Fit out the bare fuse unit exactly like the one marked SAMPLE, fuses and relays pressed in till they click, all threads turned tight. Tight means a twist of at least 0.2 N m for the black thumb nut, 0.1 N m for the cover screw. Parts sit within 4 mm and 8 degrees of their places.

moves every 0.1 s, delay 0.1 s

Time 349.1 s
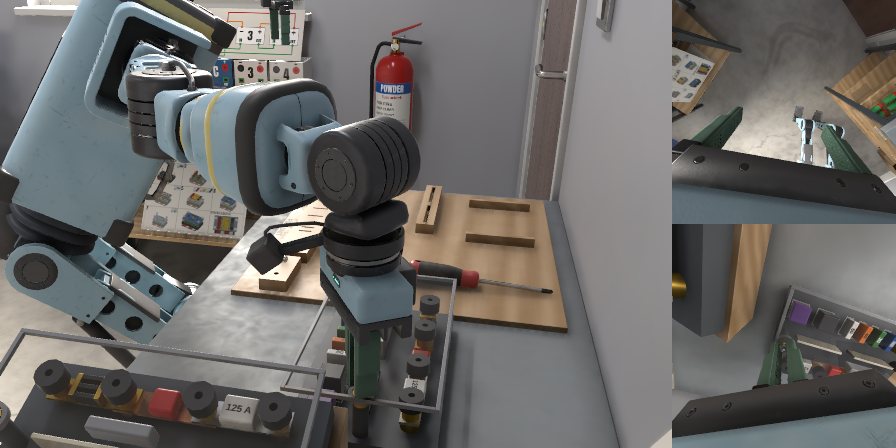C522 R509594379501600499478501598009e455541435 L464554688499600500531500405110e389505708

R499499499500550499500
R499499499500532500500
hold
hold
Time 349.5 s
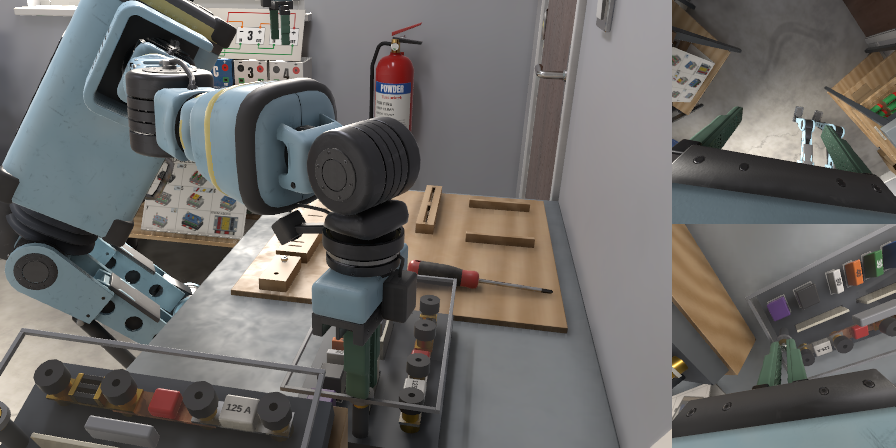C522 R509594379500600499543501590009e455541435 L464554688499600500531500405110e389505708

hold
R499499500500477500510
R499499500500454500500
R499499500500445501500
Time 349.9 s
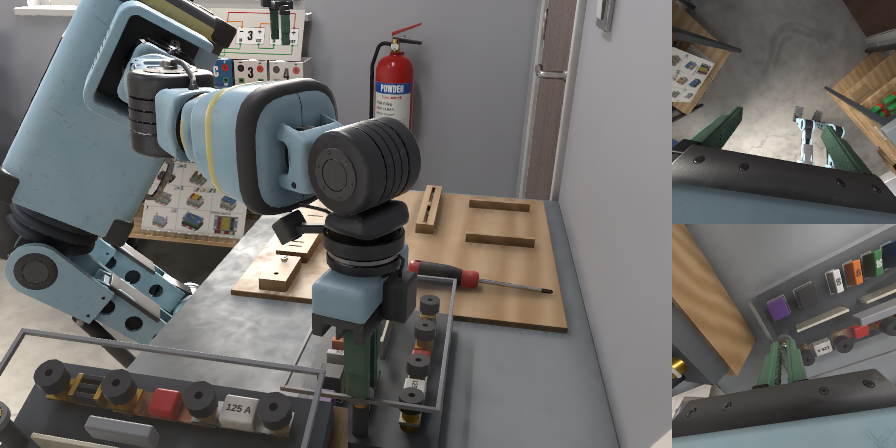C522 R509594379501600499532500595010e455541435 L464554688499600500531500405110e389505708

R500500500499445501500
R501501500499445500500
R500500500500445500500
R500500500500445501500
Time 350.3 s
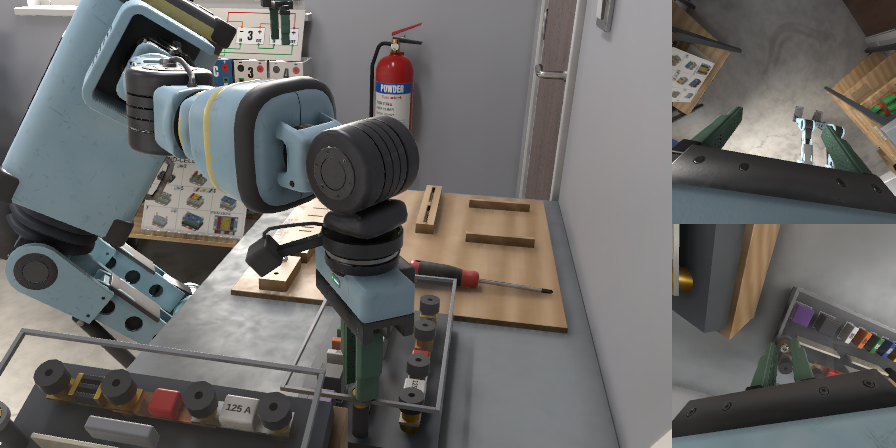C522 R508594379501600499453501588019e454540435 L464554688499600500531500405110e389505708

R500500500500445501500
R500500500500445501500
R500500500500445500500
R500500500499445500500e497503498
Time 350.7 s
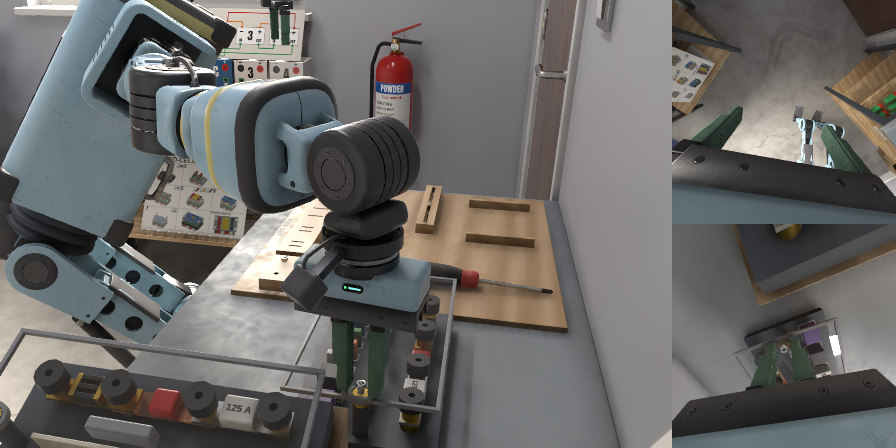C522 R508594379500600500403500525019e455540435 L464554688499600500531500405110e389506708

R500500500499445501500
R500500500500445501500
R500500500500445501500
R500500500500445500500
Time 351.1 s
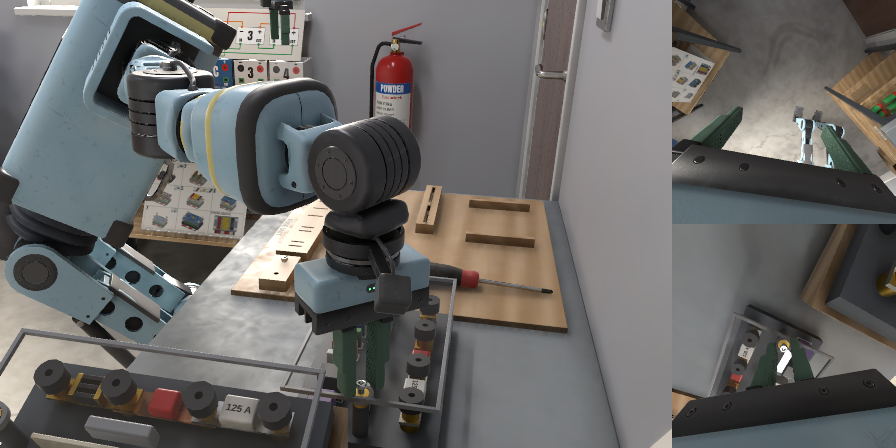C522 R508594379500600499416500446019e455541435 L464554688499600500531500405110e389506708

R500500500500445500500
R500500500500446500500
R500500500499446501500
R500500500499445501500
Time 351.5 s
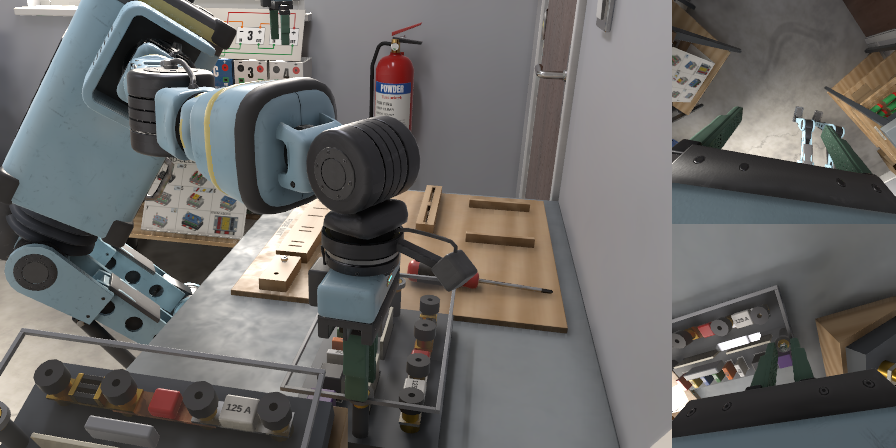C522 R508594379500600500482500402019e455541435 L464554688499600500531500405110e389506708

R500500500500445501500
R500500500500445500500
R500500500500445500500
R500500500500445501500
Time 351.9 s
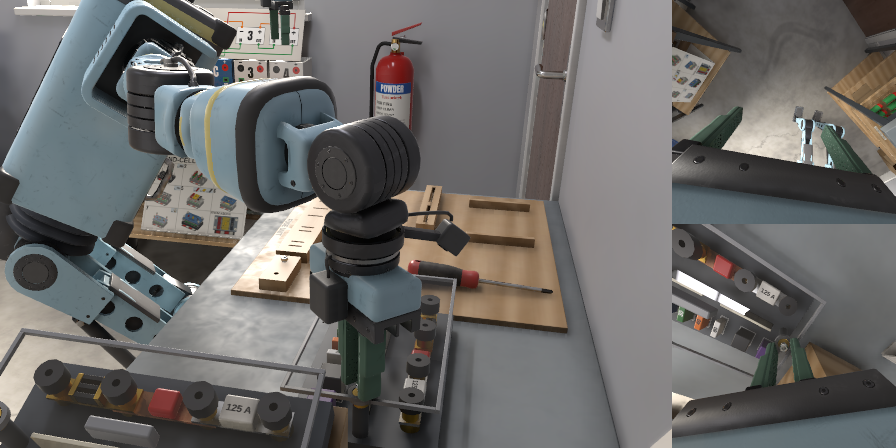C522 R508594379500600499560499420019e454540435 L464554688499600500531500405110e389506708

R500500500500445501500e501505499
R500500500500445501500
R501500500500443501500
R500501500500444501500
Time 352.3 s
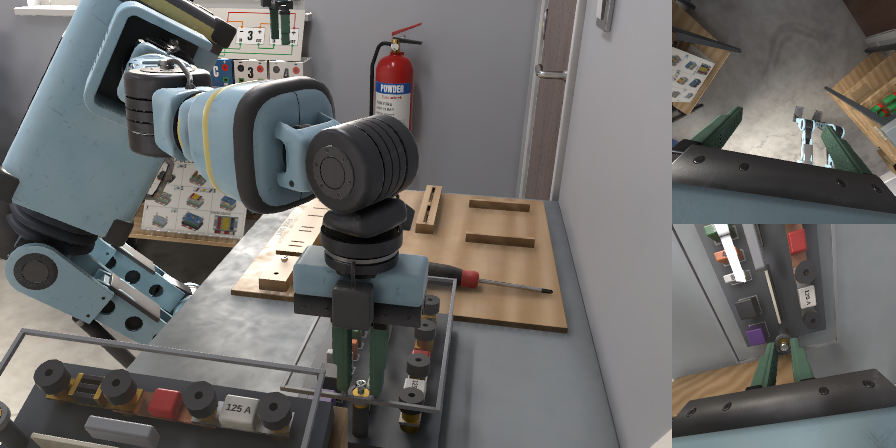C522 R508594379501600499599499489019e454541435 L464554688499600500531500405110e389505708

R500500500500449500500
R500500500500468500500
hold
R500500500500498500500
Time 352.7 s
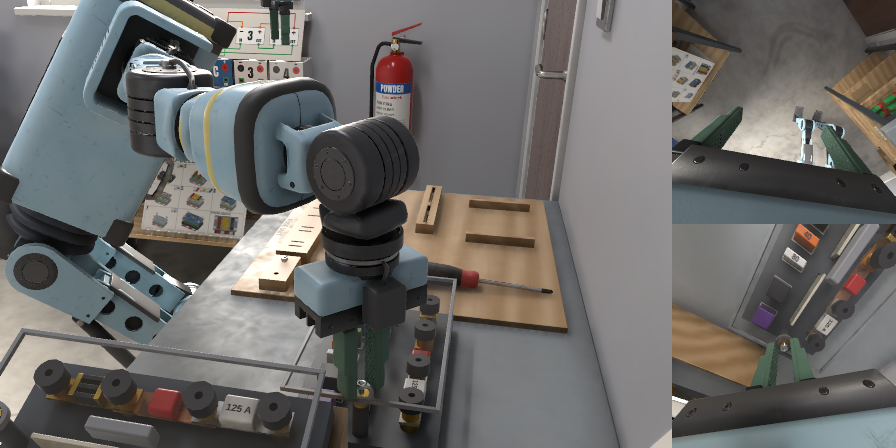C522 R508594379501600499584500555019e455541435 L464554688499600500531500405110e389505708

hold
hold
R500500500500523500481
R500500500500546500500
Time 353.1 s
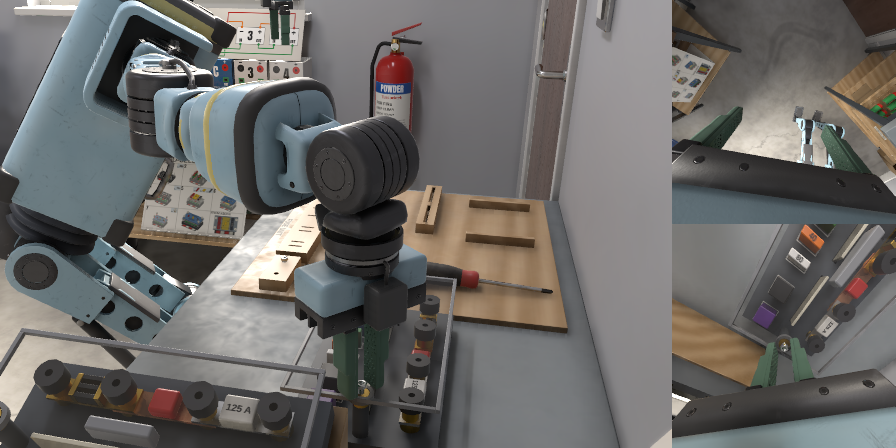C522 R508594379501600499583500556019e455541435 L464554688499600500531500405110e389505708

R500500500500555500500
R500500500500555499500
R500500500500555499500
R500500500500555500500
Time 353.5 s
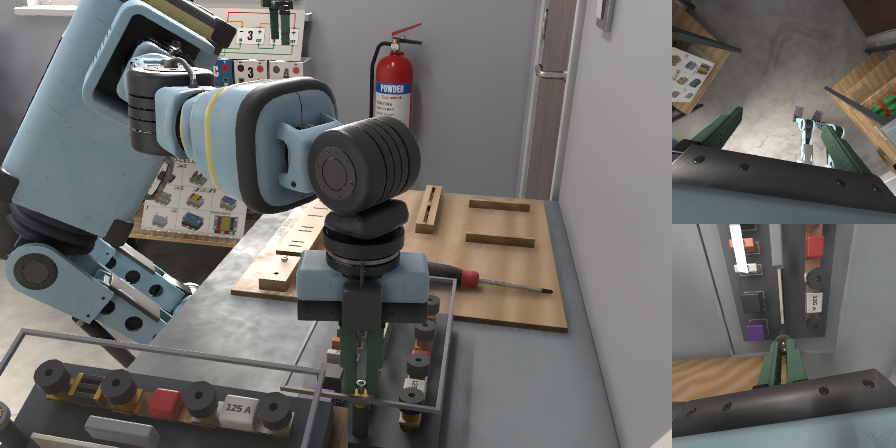C522 R508594379500600499599499485009e455540435 L464554688499600500531500405110e389505708

R500500500501555499500
R500500500501555499500e500503500
R500500500500555500500
R500500500500555500500
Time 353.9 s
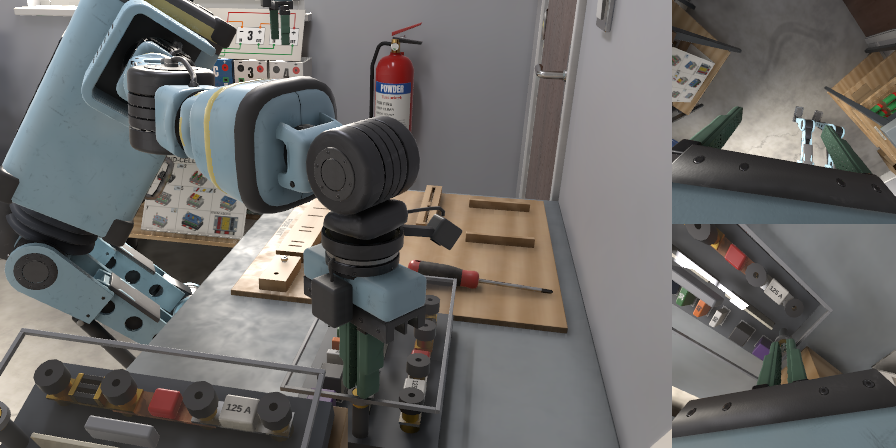C522 R508594379500600500556500417009e455541435 L464554688499600500531500405110e389505708

R500500499500555499500
R500500499500555499500
R500499499500555499500
R500499499500555499500
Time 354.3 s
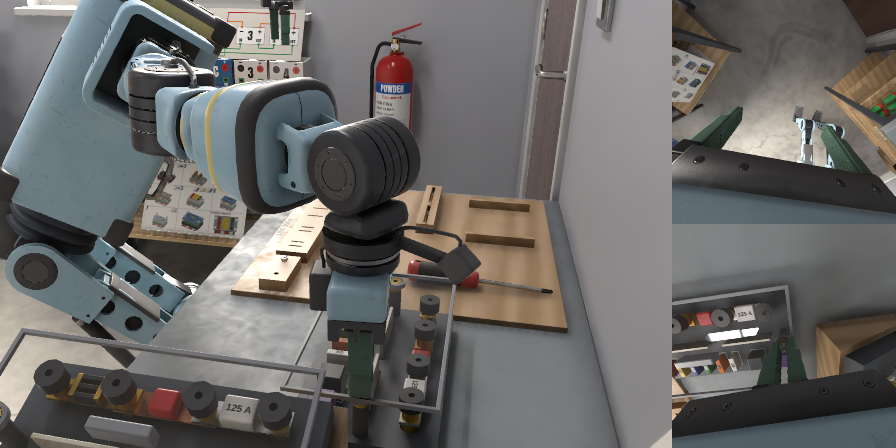C522 R508594379500600500478500403009e455541435 L464554688499600500531500405110e389505708

R500499499500555499500
R500499499500555499500e499503499
R500499499500555499500
R500499499500554499500
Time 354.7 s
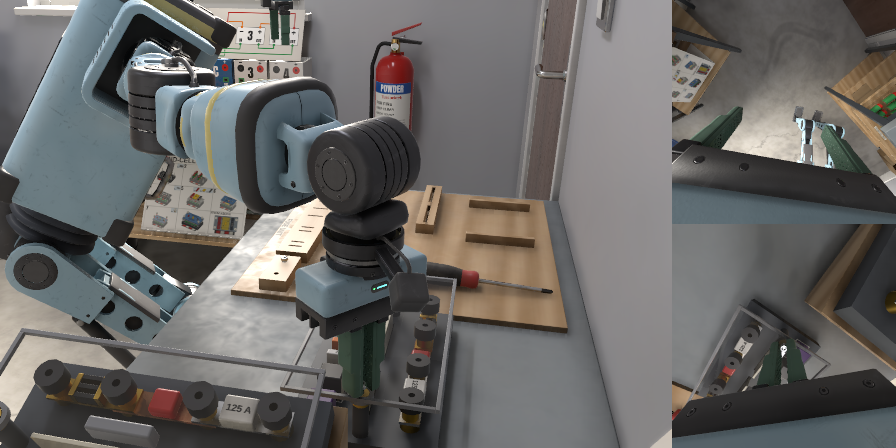C522 R508594379500600500413500450009e455541435 L464554688499600500531500405110e389506708

R500499499500554499500
R500499499500555499500
R500499499500555499500
R500499499500555499500
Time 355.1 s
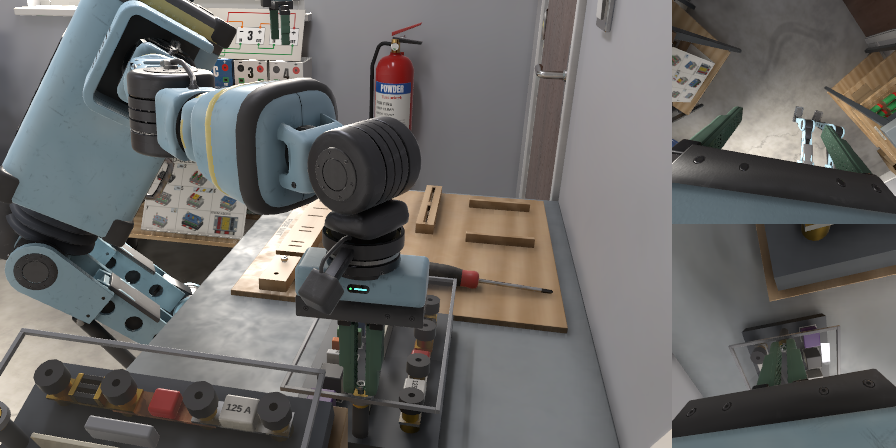C522 R508594379500600499404500529009e455541435 L464554688499600500531500405110e389506708

R500499499500555499500
R500499499500555499500
R499499499500555499500
R499499499500555499500
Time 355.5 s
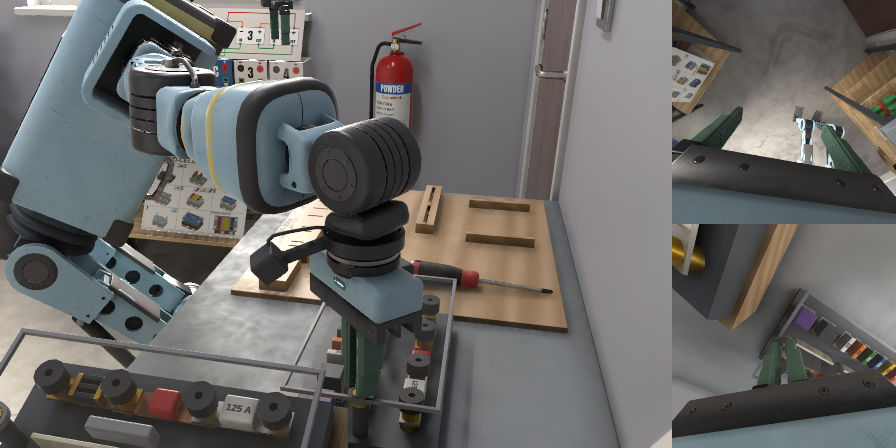C522 R508594379500600500456500590009e455541435 L464554688499600500531500405110e389506708

R500499499500555499500e499502499
R500499499500552499500
R500499499500533499500
hold
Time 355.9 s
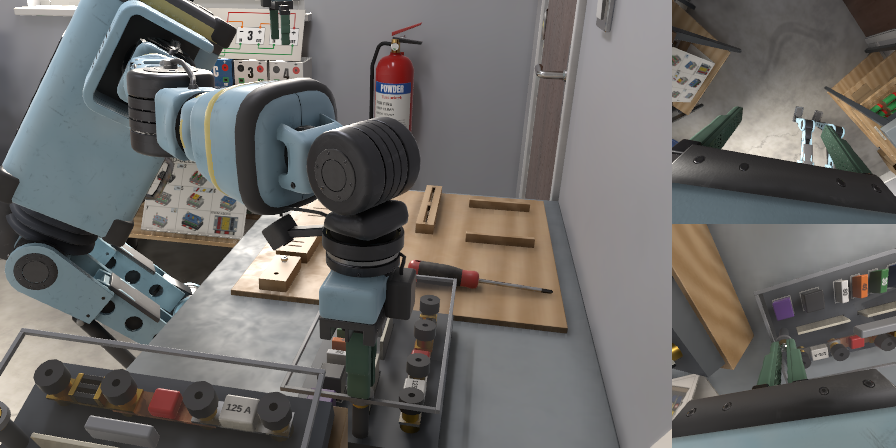C522 R508594379501600500535500594009e455541435 L464554688499600500531500405110e389505708

hold
hold
R499499499499477500510
R499499499499454501500
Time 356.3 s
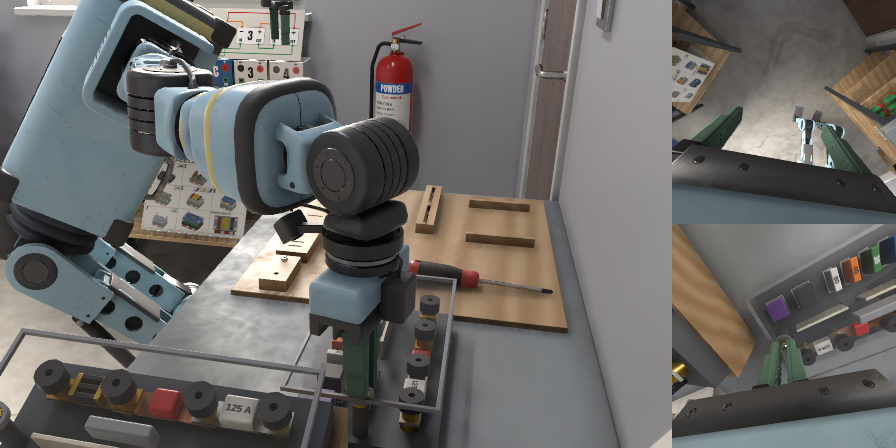C522 R508594379501600500544500590009e455541435 L464554688499600500531500405110e389505708

R500499500500445501500
R501500501500445500500
R501501501499445500500
R500500500499445501500
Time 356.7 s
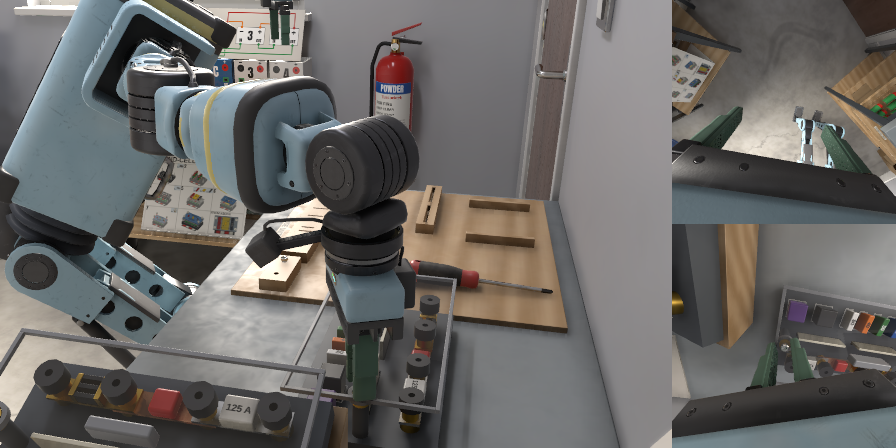C522 R508594379501600500472501596019e455540435 L464554688499600500531500405110e389505708

R500500500500445501500
R500500500500445501500e501504500
R500500500500445500500
R500500500500445500500
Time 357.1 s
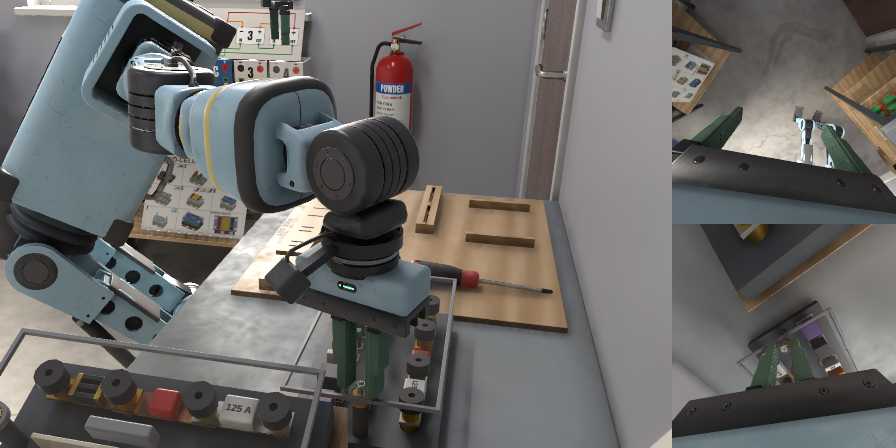C522 R508594379500600500410501544019e455541435 L464554688499600500531500405110e389505708

R500500500499446501500
R500500500499445500500
R500500500500445500500
R500500499500445501500
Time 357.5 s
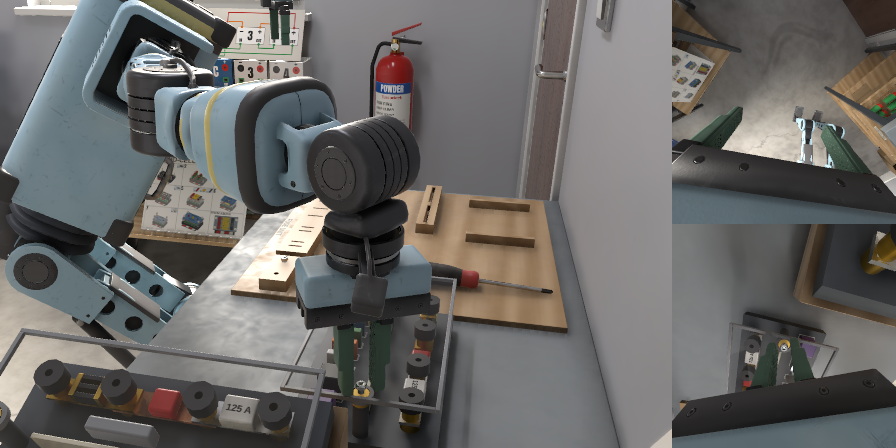C522 R508594379501600500407501464019e455541435 L464554688499600500531500405110e389505708

R501500500499445501500
R500500500499445500500
R499500500500445500500
R500500500500446501500e499504501
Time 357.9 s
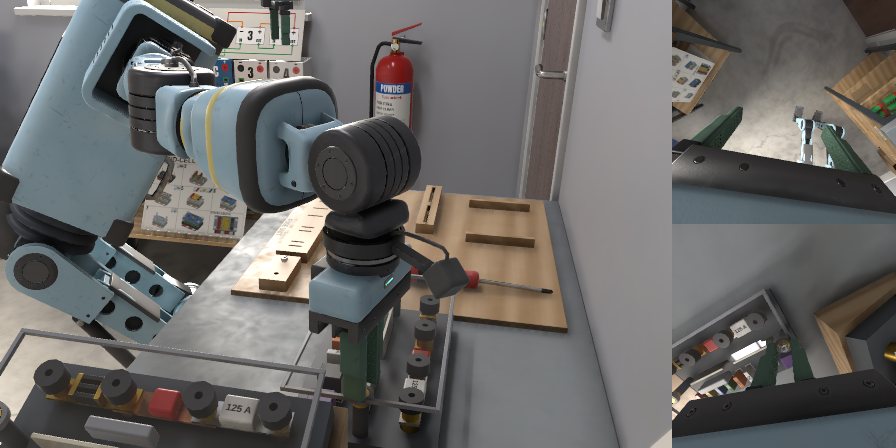C522 R508594379500600499463499407019e455540435 L464554688499600500531500405110e389505708

R500500500500446501500
R501500500500445500500
R499500500500445500500
R499500500499445500500
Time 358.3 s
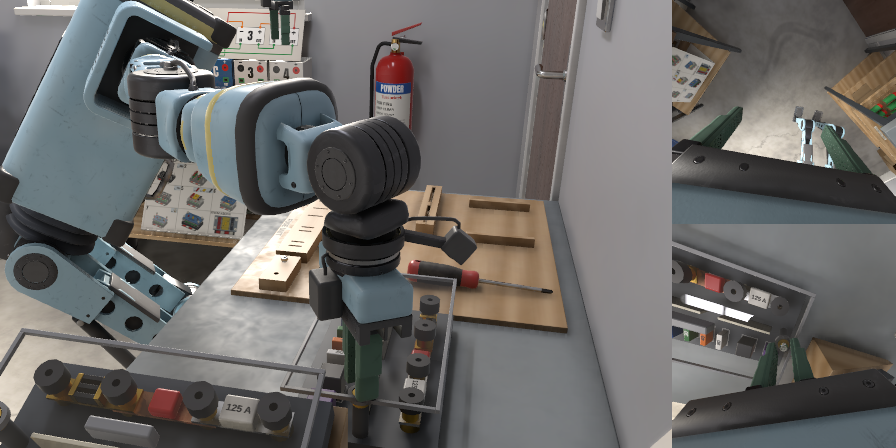C522 R508594379500600500542499409019e455541435 L464554688499600500531500405110e389505708

R500500500499445501500
R500500500500445501500
R501500500500445501500
R500500500500445500500
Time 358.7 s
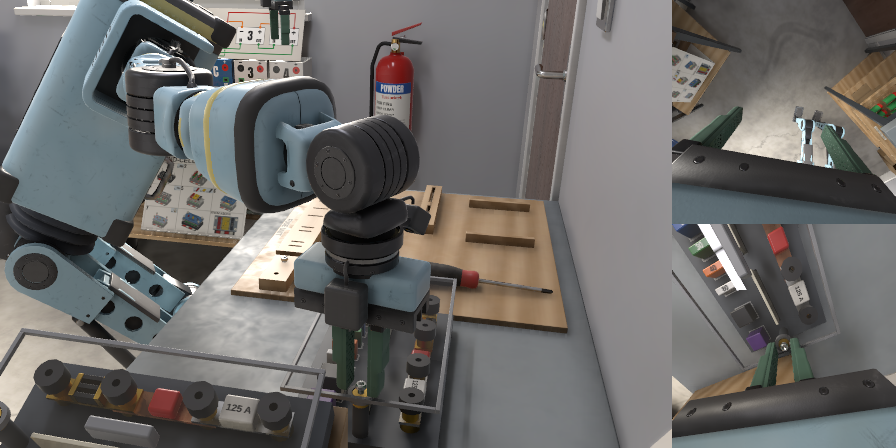C522 R508594379500600499595500469019e455541435 L464554688499600500531500405110e389505708

R500500500500445500500
R500500500499449501500
R501500500499468501500
R500500500500488500500
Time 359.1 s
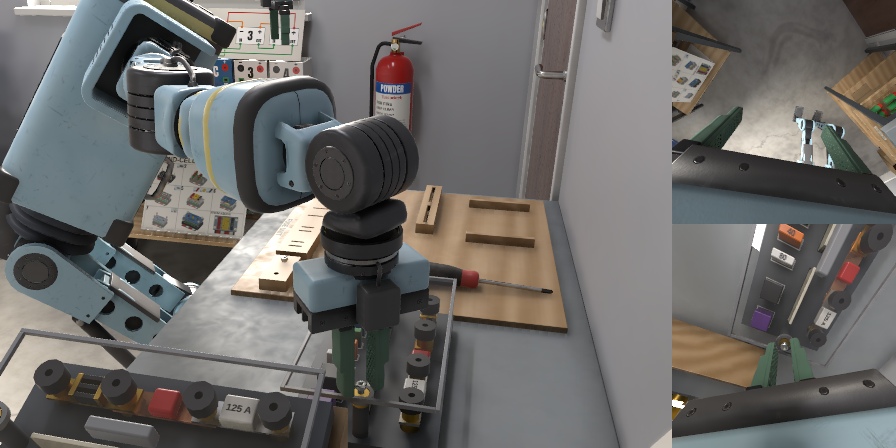C522 R508594379501600499588500547019e455540435 L464554688499600500531500405110e389505708

hold
hold
R500500500500524500481e499503500
R500500500500546500500
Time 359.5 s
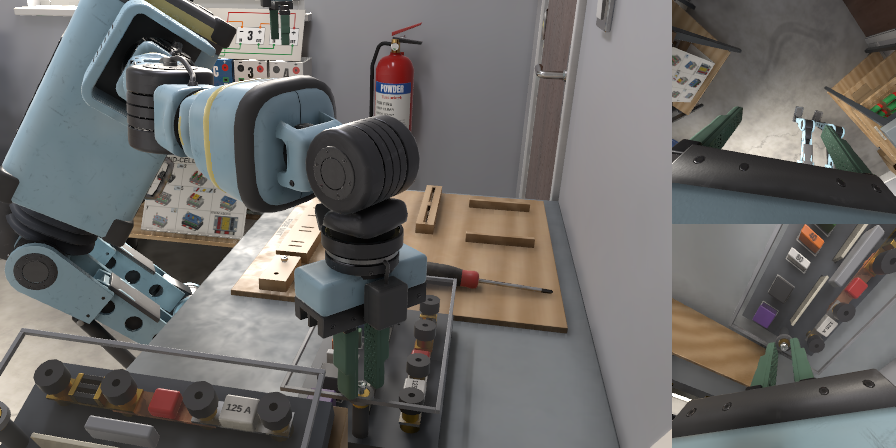C522 R508594379501600499583500556019e455540435 L464554688499600500531500405110e389505708

R500500500501554499500
R500500500501555499500
R500500500500555499500
R500500500500555499500
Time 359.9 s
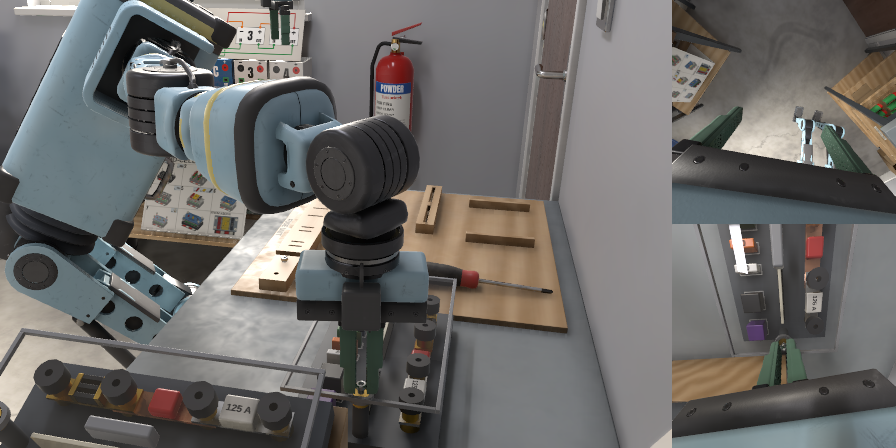C522 R508594379501600500599499485009e455541435 L464554688499600500531500405110e389506708

R500500500500555499500
R500500500500555499500
R500500500501555499500e501504499
R500500499501555499500
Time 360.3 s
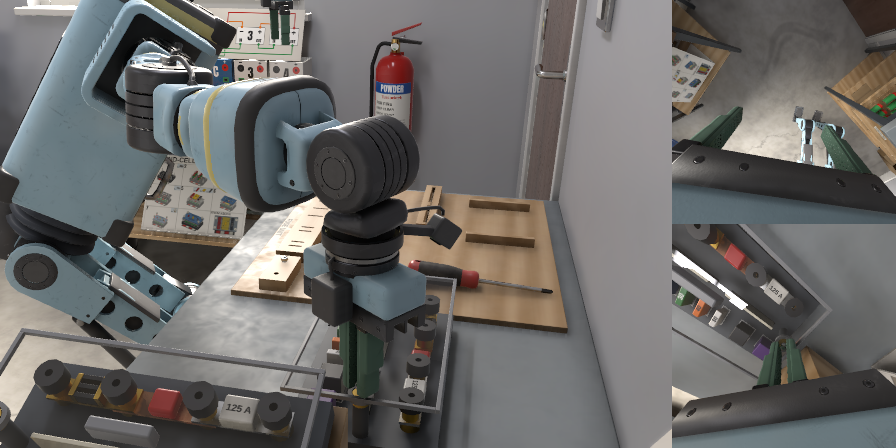C522 R508594379501600499556499417009e454540435 L464554688499600500531500405110e389506708

R500500499500555499500
R500500499500555499500
R500500499500555499500
R500500499500555499500
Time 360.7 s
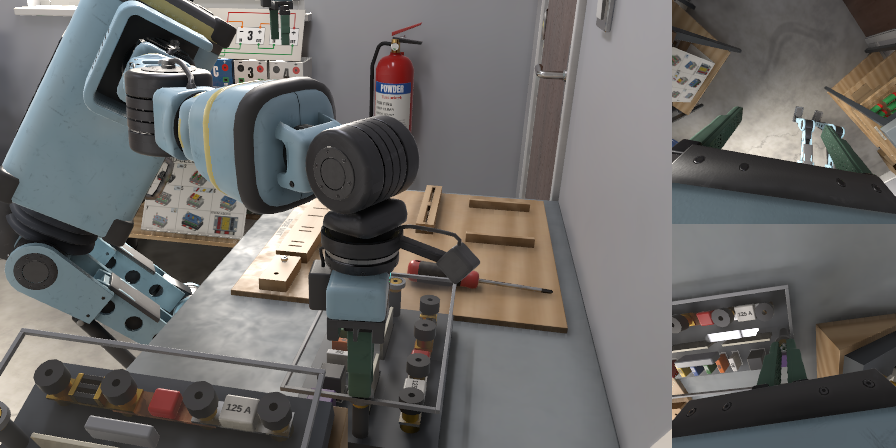C522 R508594379501600499478499403009e454541435 L464554688499600500531500405110e389505708

R500500499500555499500
R500500499500555499500
R500499499501555499500
R500499499501555499500
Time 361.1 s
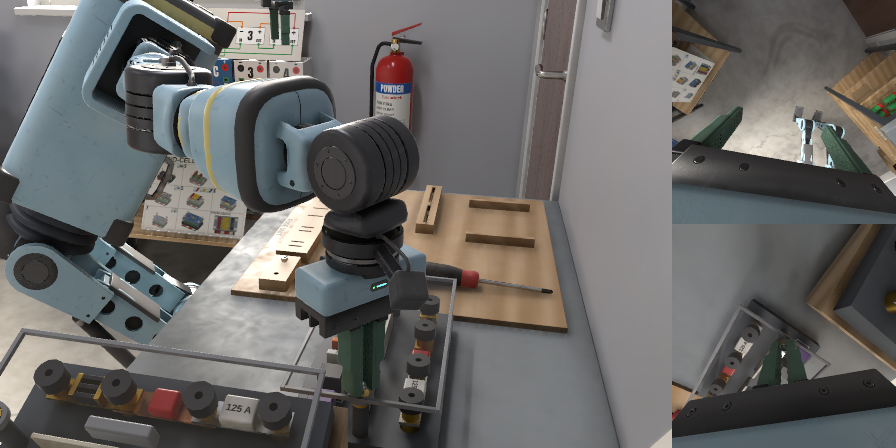C522 R508594379500600499413500450009e454540435 L464554688499600500531500405110e389505708

R500499499500555499500e500502499
R500499499500555499500
R500499499500555499500
R499499499500555499500
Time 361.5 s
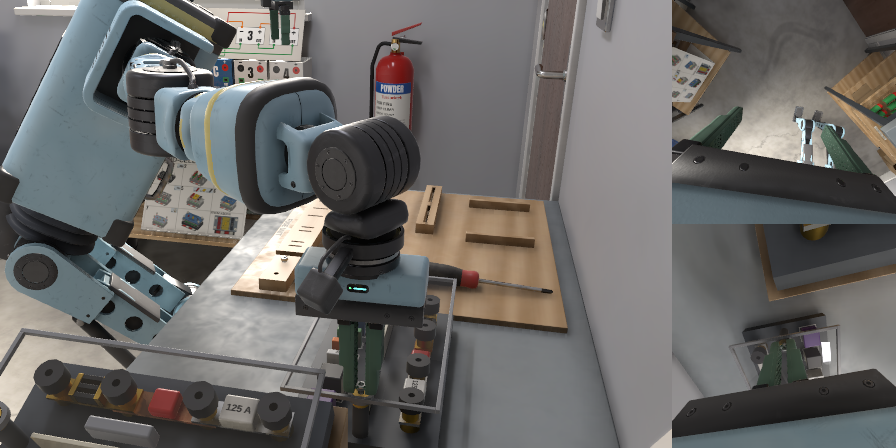C522 R508594379500600500404501530009e455541435 L464554688499600500531500405110e389506708

R499499499500555499500
R499499499500555500500
R499499499500555500500
R499499499500555499500
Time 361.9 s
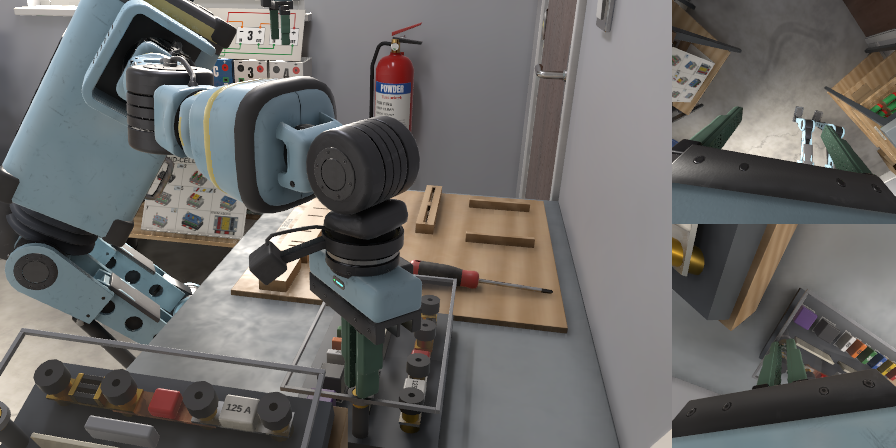C522 R508594379501600499457501590009e455540435 L464554688499600500531500405110e389506708

R499499499500555499500e498503499
R499499499500551500500
R499499499500532500500
R499499499500512500500
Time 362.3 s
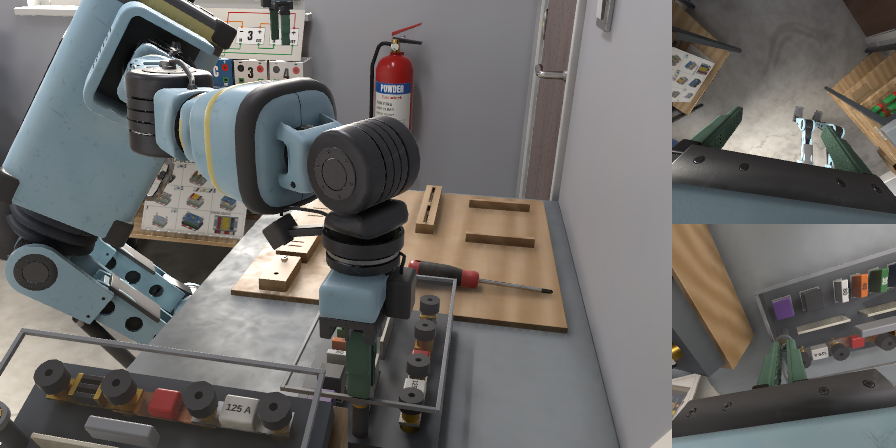C522 R508594379500600499534501594009e455541435 L464554688499600500531500405110e389506708

hold
hold
R499499500500477500510
R499499500500454500500
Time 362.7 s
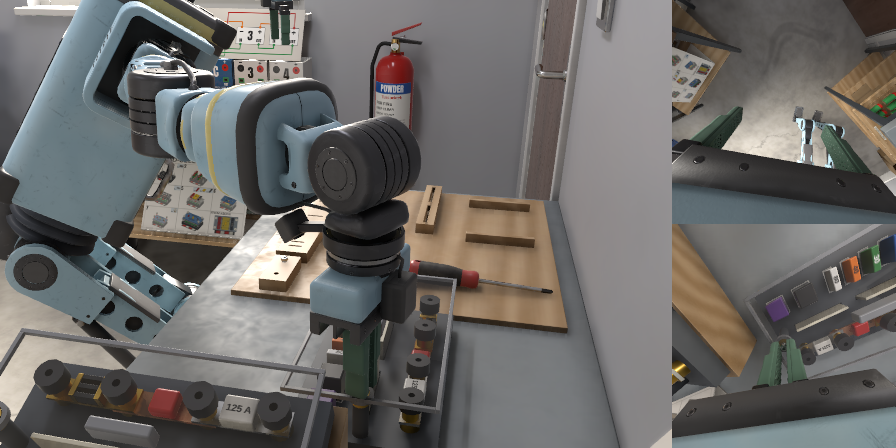C522 R508594379500600499544500590009e455541435 L464554688499600500531500405110e389506708

R499499500500445500500
R499499499499444501500
R499499499499444501500
R499499499500445501500
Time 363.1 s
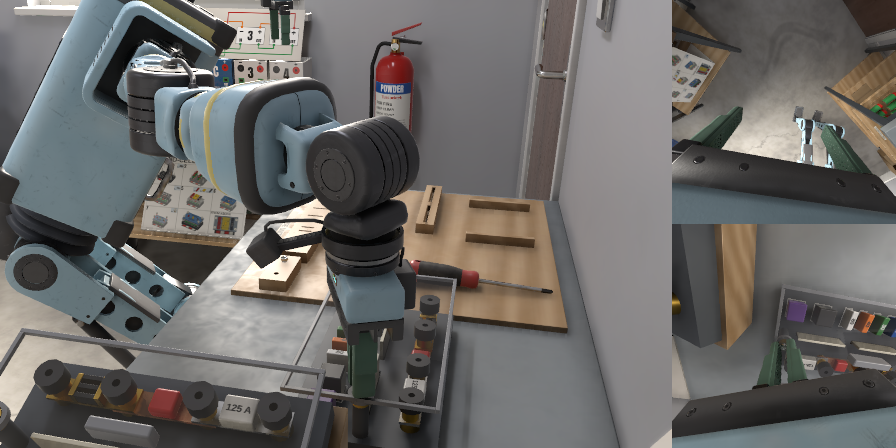C522 R508594379501600500472500596009e455541435 L464554688499600500531500405110e389506708

R500500500500445500500
R501501501500445500500
R500500500499445501500
R500500500499445501500
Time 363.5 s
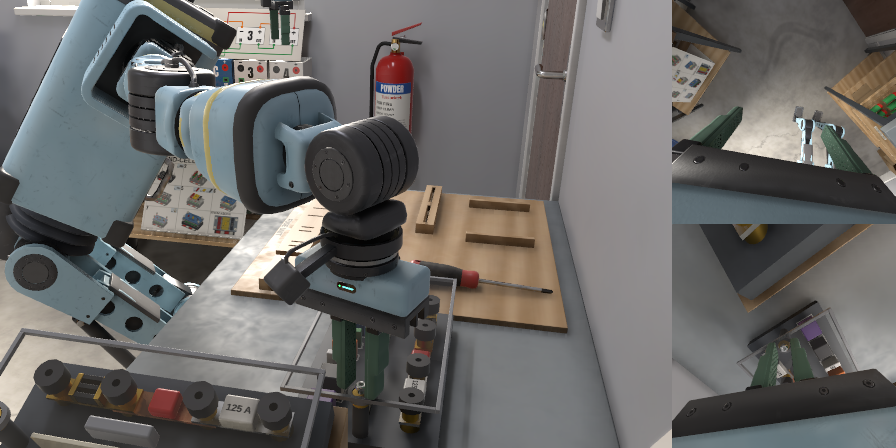C522 R508594379501600500411501545019e455540435 L464554688499600500531500405110e389506708

R500500500500445500500
R500500500500445500500
R500500500500445501500e502504499
R500500500500445501500
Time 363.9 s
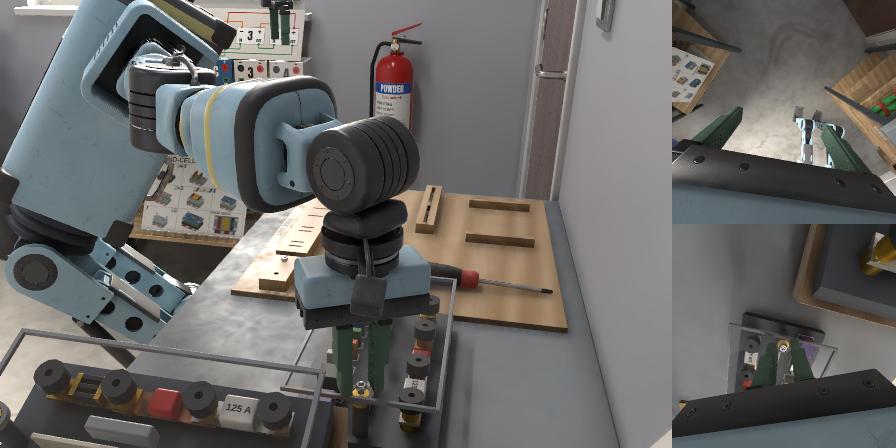C522 R508594379500600500406500465019e455540435 L464554688499600500531500405110e389506708

R501500500500445500500
R499500499500445501500
R500499500500445501500
R501500500500445500500
